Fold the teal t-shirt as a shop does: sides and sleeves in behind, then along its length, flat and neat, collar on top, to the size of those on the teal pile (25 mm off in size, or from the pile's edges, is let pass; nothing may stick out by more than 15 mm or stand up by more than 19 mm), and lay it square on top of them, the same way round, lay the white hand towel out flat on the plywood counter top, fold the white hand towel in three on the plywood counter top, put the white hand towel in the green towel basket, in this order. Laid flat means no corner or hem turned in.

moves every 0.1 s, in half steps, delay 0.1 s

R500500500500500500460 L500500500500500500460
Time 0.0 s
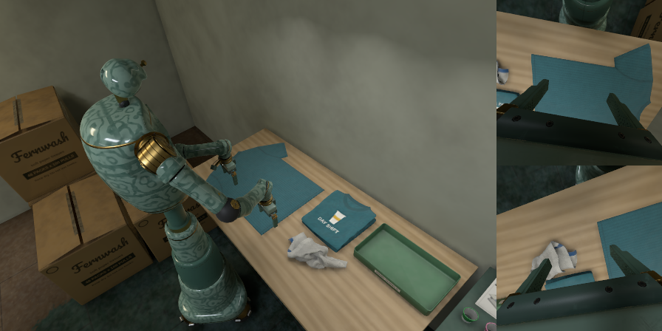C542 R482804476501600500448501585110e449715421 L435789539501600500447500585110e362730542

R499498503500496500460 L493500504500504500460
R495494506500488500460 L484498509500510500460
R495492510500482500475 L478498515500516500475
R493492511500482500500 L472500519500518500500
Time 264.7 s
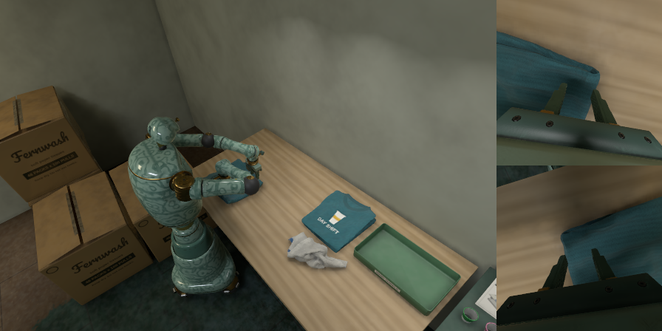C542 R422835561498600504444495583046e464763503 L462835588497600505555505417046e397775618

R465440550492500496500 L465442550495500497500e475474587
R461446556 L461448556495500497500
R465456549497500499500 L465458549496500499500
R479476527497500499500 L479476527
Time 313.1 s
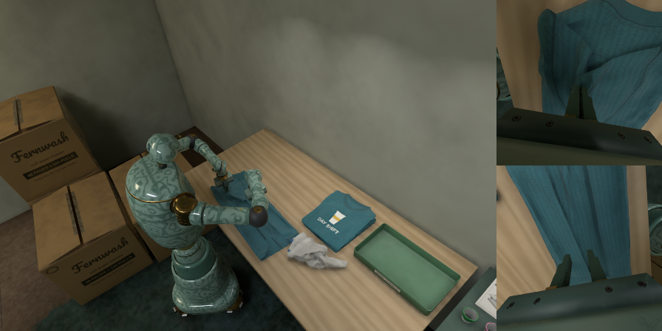C542 R467828520500600500411500455030e471764448 L415849572500600500589500546003e369783625

L510484505499500503500
L517480507497500505500
L523480512497500505500
L526482515498500507500
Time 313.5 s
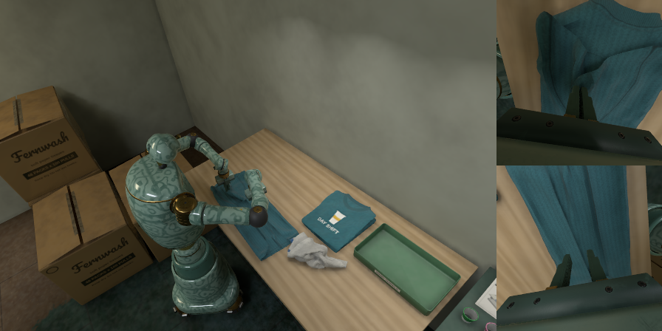C542 R467828520500600500411500455030e471764448 L419846573497600499589503545003e371780625

L533482519495500510500
L542482521493500513500
L549486523492500515500
L550496526491500518500
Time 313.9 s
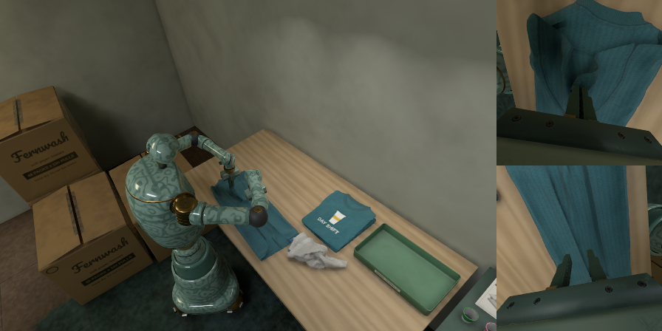C542 R467828520500600500411500455030e471764448 L427842577488599495588513545003e377777622

L548510525491500519500
L545526524489500520500
L541534523489500520500
L533532519493500517500
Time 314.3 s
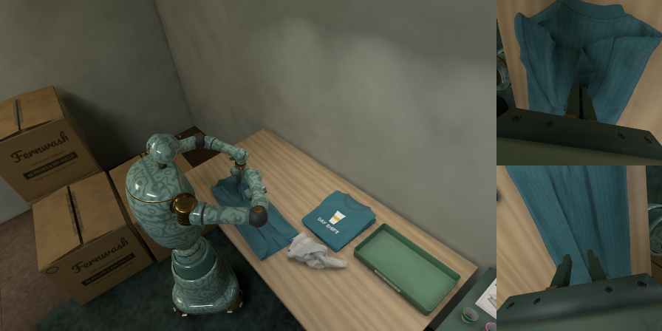C542 R467828520500600500411500455030e471764448 L437846583473595486585531543003e387779612

L525528513494500514500
L518524511495500512500
L516520510497500509500
L511516507498498507500
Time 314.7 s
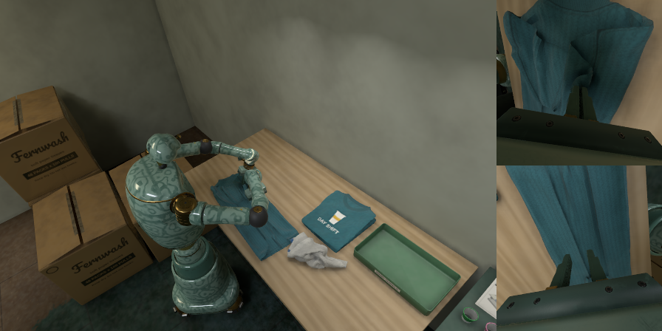C542 R467828520500600500411500455030e471764448 L443852586462591481581542541003e395782600

L506510505499500504500
hold
L500500500500500500500
hold
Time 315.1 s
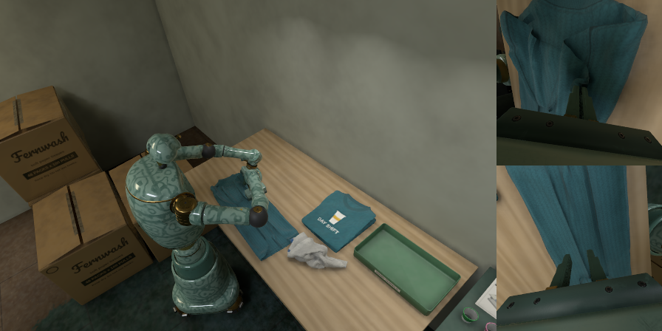C542 R467828520500600500411500455030e471764448 L444853587459589480579545540003e397783595

hold
hold
hold
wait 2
L500502500500500500513
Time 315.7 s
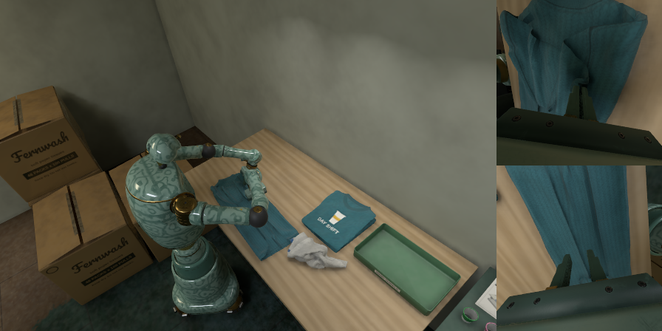C542 R467828520500600500411500455030e471764448 L444853587459589480579545540003e397783595

hold
L500502500
L501502502
hold
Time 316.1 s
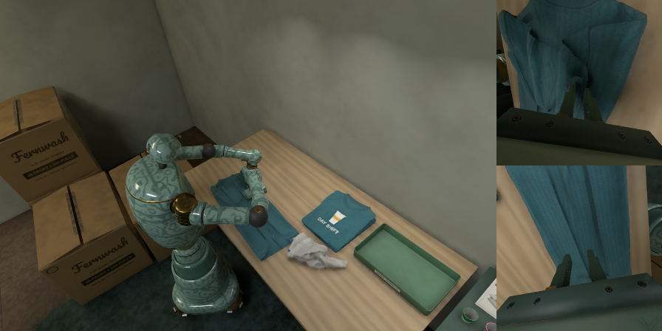C542 R467828520500600500411500455030e471764448 L445854587459589479579546540016e398783594

hold
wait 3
L510498505501500497500
L520496511
L522492510501500497500e527486437
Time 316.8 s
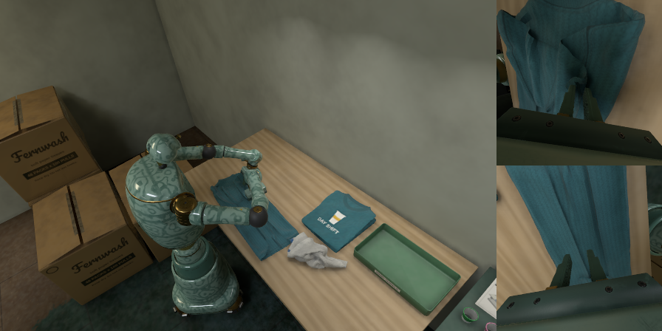C542 R467828520500600500411500455030e471764448 L446854588460590480580545541016e401782589

R499500498 L518488511503500495500e520484456
L515484508506500492500
L506480505507500489500
L497480503505500488500
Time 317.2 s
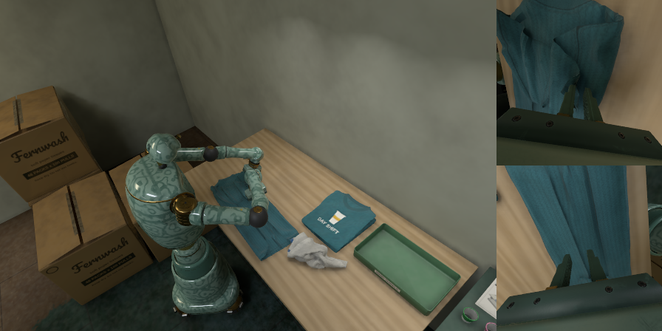C542 R467828520500600500411500455030e471764448 L450851590464592483582540542016e400780593

L496468499507500483500
L494450494511500476500
L489444491513500473500
L479454488510500478500
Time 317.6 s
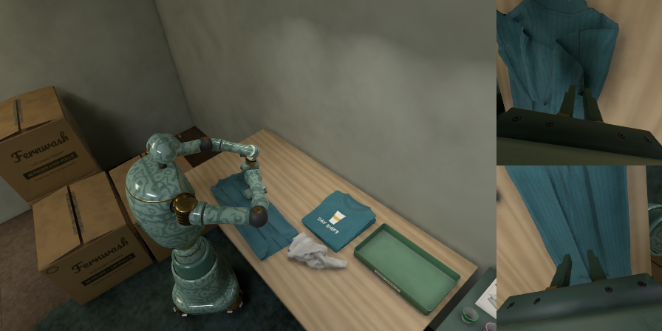C542 R467828520500600500411500455030e471764448 L449843589479597490587524544016e390774611

L471464480507498483500
L462472472507498487500
L454476466505500488500
L450482461505502488500
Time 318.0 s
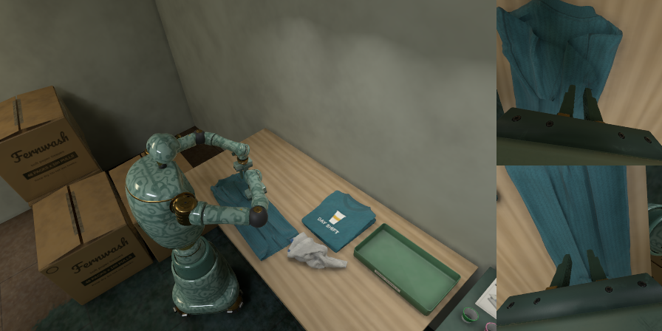C542 R467828520500600500411500455030e471764448 L442835584492600496588509546016e382770620

L450488461505500490500
L455494464504500492500
L465496473503500495500
L481498487
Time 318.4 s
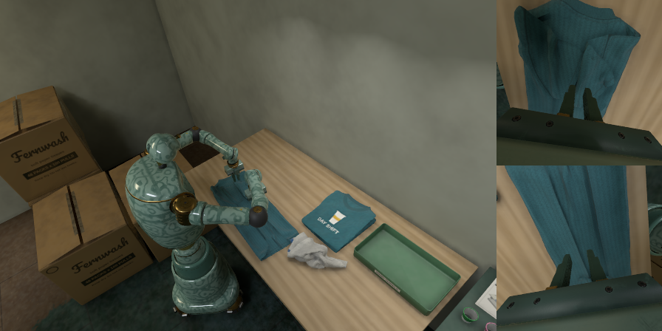C542 R467828520500600500411500455030e471764448 L432833576500600500589500546016e378769624

L494500495
hold
hold
L494516506500500500512
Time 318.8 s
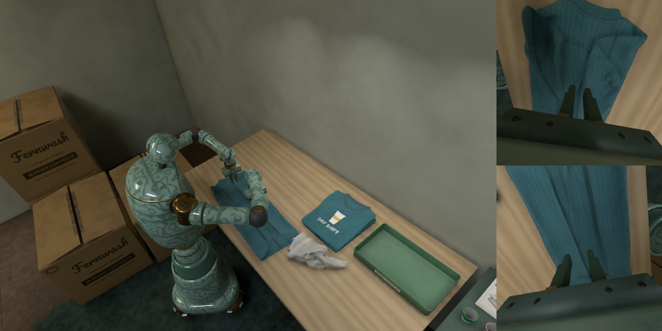C542 R467828520500600500411500455030e471764448 L431833575500600500589500546016e378769624

L485536513
L480548517
L480552517
L481554514
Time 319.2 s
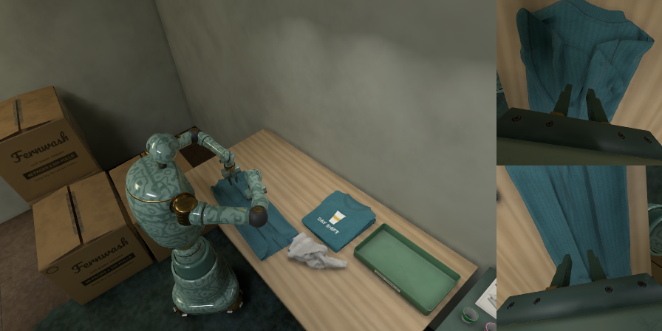C542 R467828520500600500411500455030e471764448 L428842578500600500589500546028e373775625

L483552512
L488546508
L495540504
L498532501
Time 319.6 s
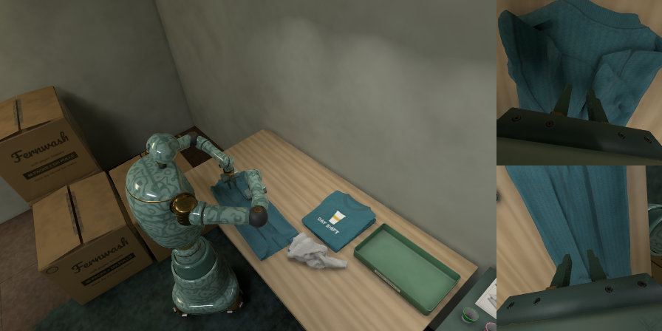C542 R467828520500600500411500455030e471764448 L425853581500600500589500546028e370781625

L500524500
L499518498
L499512498
L500506500
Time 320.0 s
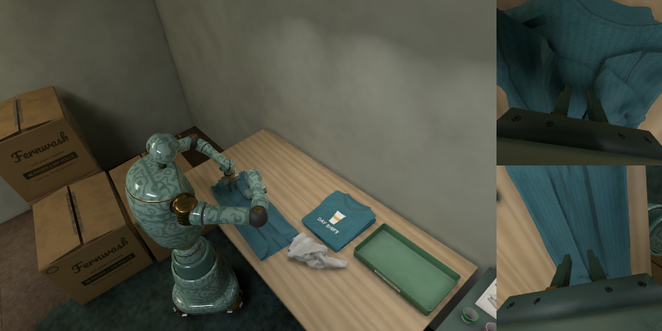C542 R467828520500600500411500455030e471764448 L425858581500600500589500546028e370784624

hold
hold
hold
L498502501500500500497
hold
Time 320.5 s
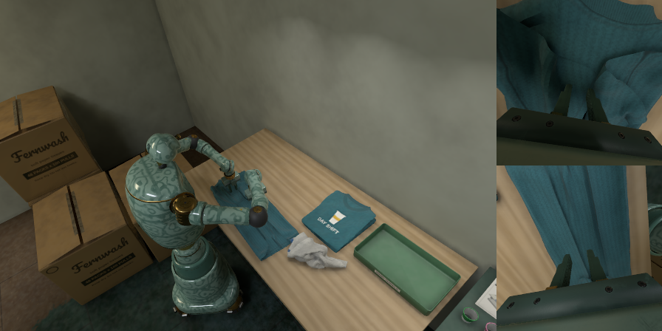C542 R467828520500600500411500455030e471764448 L425858581500600500589500546026e370784624

L499502498500500500497
hold
L498500501498500501497
hold
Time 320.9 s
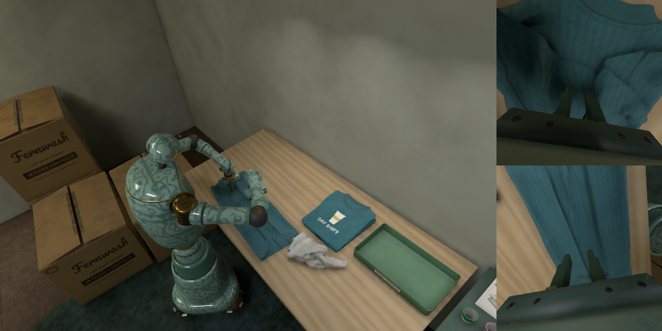C542 R467828520500600500411500455030e471764448 L425858581500600500589500546020e370784624

L498500501500500500497
hold
L500500500500500500497
hold
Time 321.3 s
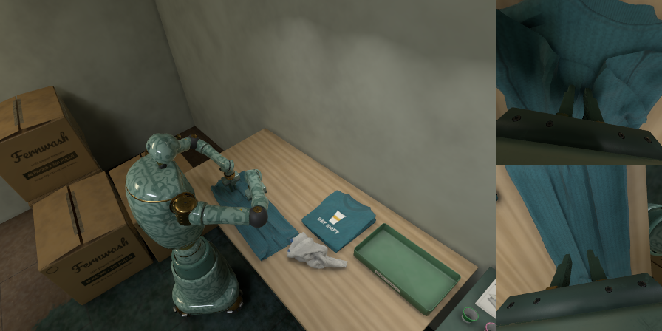C542 R467828520500600500411500455030e471764448 L425858581500600500589500546015e370784624

L499500498500500500497
hold
L500500500500502500497
hold
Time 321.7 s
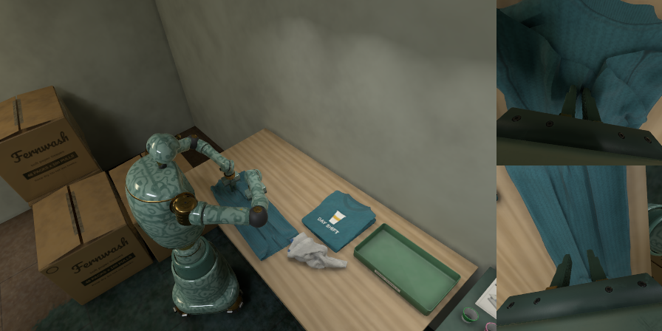C542 R467828520500600500411500455030e471764448 L425858581500600500589500545008e370784624

L498500501500500500497
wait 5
L499500498
hold
hold
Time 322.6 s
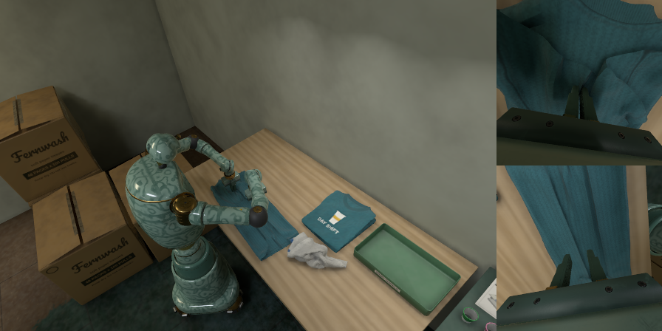C542 R467828520500600500411500455030e471764448 L425858581500600500589500545005e370784624

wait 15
L492496496
L487488493
L487480493
L490474495501500502500
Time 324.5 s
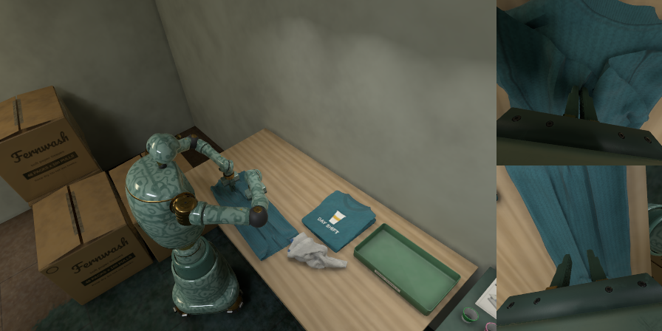C542 R467828520500600500411500455030e471764448 L423857580500600500589500545005e369783625

L495468497
L498464501
L503462501
L505466503
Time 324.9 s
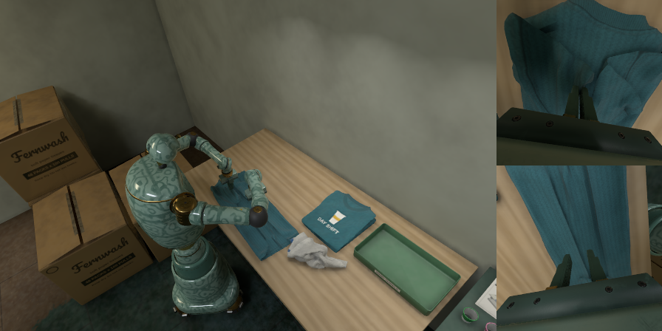C542 R467828520500600500411500455030e471764448 L422850579500600500589500545005e370778626

L504480501
L500494500
hold
hold
hold
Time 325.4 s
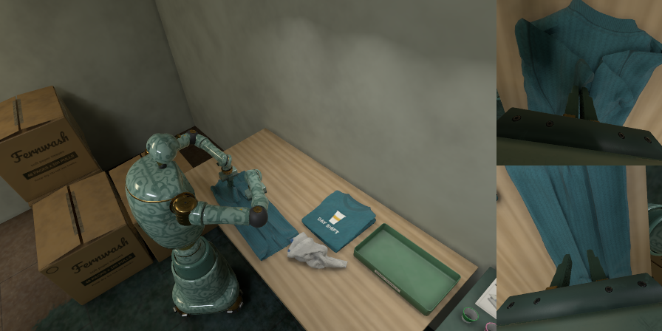C542 R467828520500600500411500455030e471764448 L423846580500600500589500545005e370777627

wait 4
L507500502499498503500
L516500504496498508500
L525498505495500510500
L527498506493500513500
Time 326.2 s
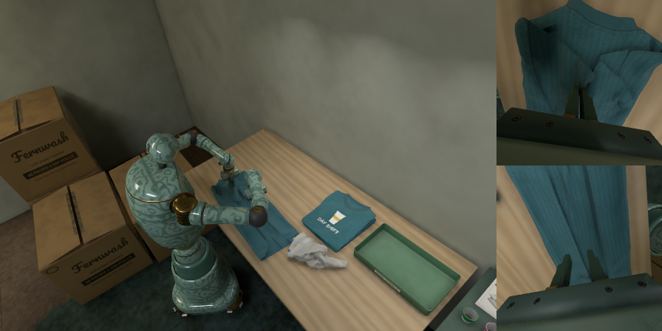C542 R467828520500600500411500455030e471764448 L426846581495600497589506546005e373777625

L529500506493500513500
L530500508494500514500
L530500508492500515500
L530498508493500513500
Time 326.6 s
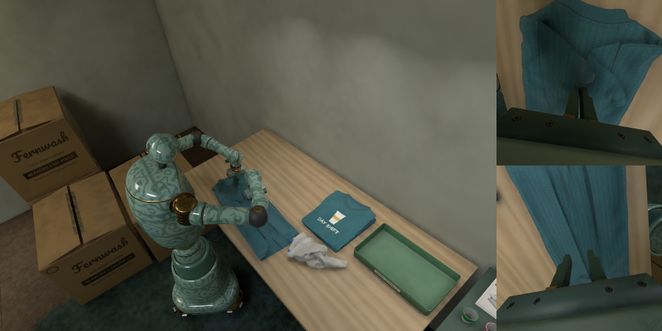C542 R467828520500600500411500455030e471764448 L433846582483598492587519545005e380776620

L525498505495500510500
L518500505496500508500
L509500503
hold
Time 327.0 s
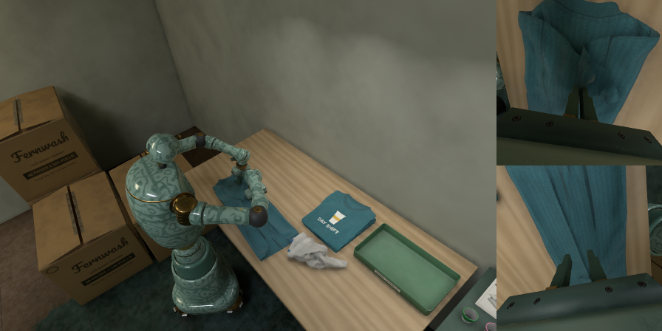C542 R467828520500600500411500455030e471764448 L437846583477597488586525544005e384777616

hold
hold
hold
L492496496503500495500
L487492493505500490500
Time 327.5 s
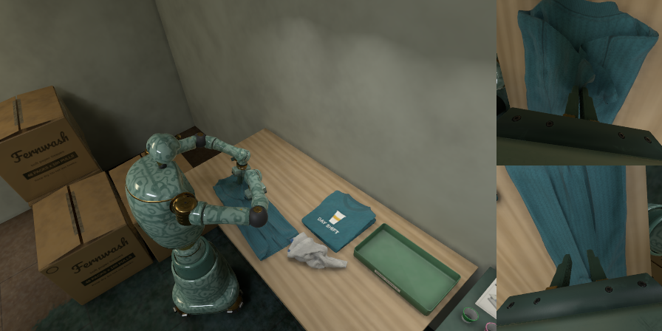C542 R467828520500600500411500455030e471764448 L437846583479597489586523545005e383776617

L482490491507500487500
L479490488506500486500
L477494488509500482500
L475498487511500480500
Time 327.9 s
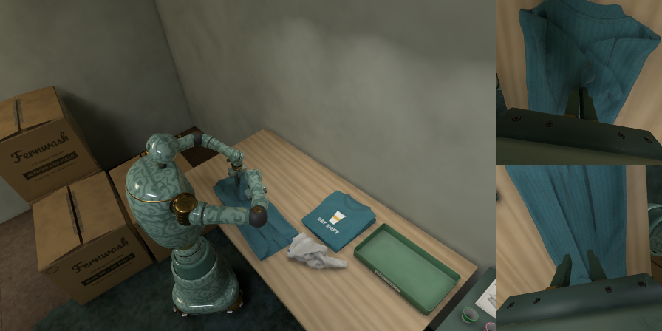C542 R467828520500600500411500455030e471764448 L432844581491599496588510546005e378775622

L472502485512500477500
L470508484513500473500
L470514484515502472500
L472518484515502472500
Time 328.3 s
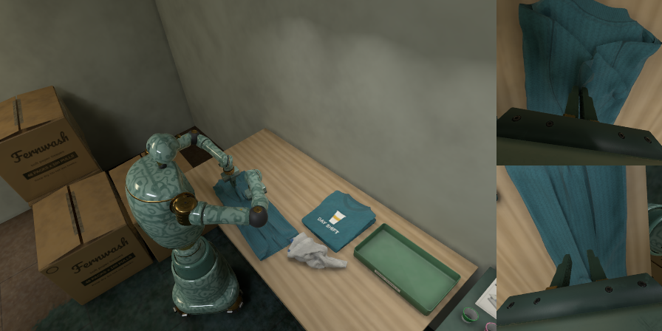C542 R467828520500600500411500455030e471764448 L426846577510599506588488545005e372777625

L475518487513500473500
L477518488511500476500
L482518491511500480500
L485518492511500482500
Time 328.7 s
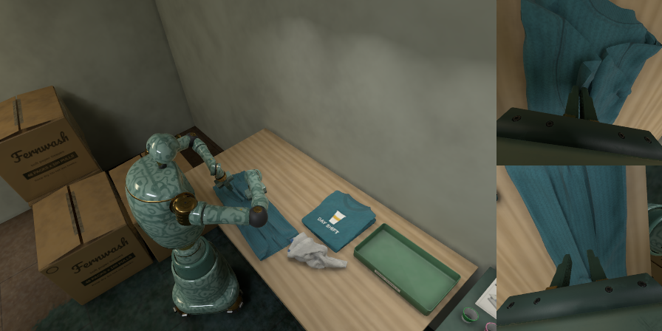C542 R467828520500600500411500455030e471764448 L422850575528595514584468544005e367783626

L487516493509500482500
L490514495506500486500
hold
L497502499
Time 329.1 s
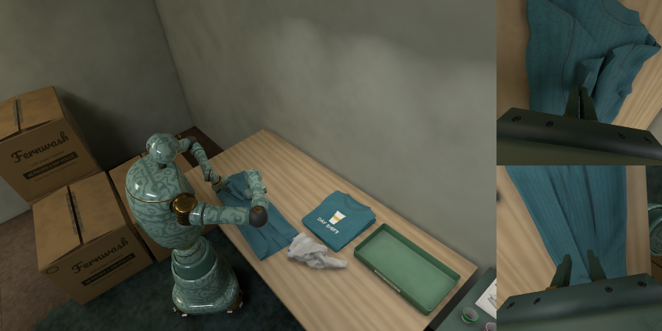C542 R467828520500600500411500455030e471764448 L420853574537591519581458542004e365787625

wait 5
L499500498500500500511
L497502499
hold
L497502499
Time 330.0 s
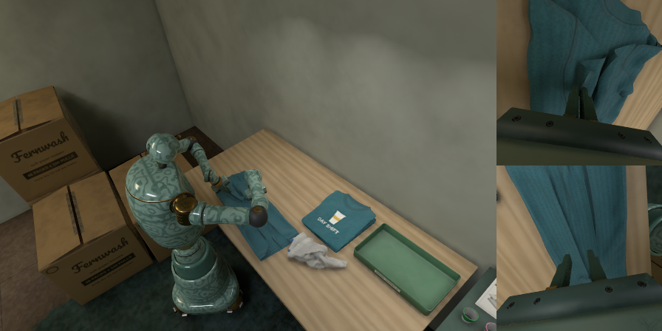C542 R467828520500600500411500455030e471764448 L419854574537591519581458542004e365787625

hold
hold
hold
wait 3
L491500497
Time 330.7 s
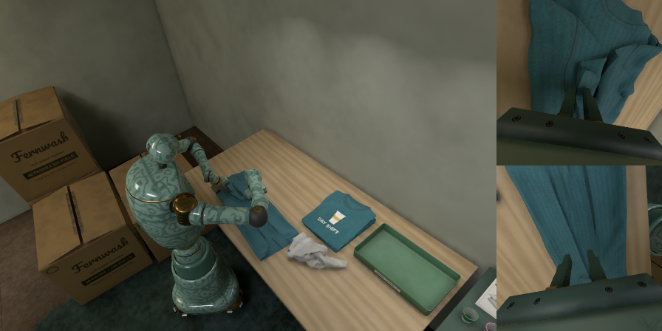C542 R467828520500600500411500455030e471764448 L419854574537591519581458542015e365788625

L482500491
L477498488499500503500
L477496488
L477498488499502503500
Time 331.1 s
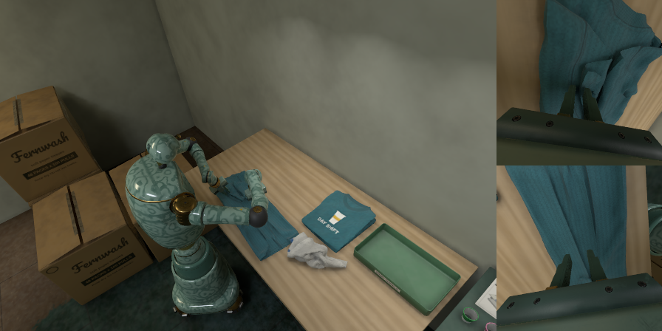C542 R467828520500600500411500455030e471764448 L415854571536591518581459542015e364788625

L480496489499502504500
L487492493498500507500
L495486497495500510500
L497466499491500518500
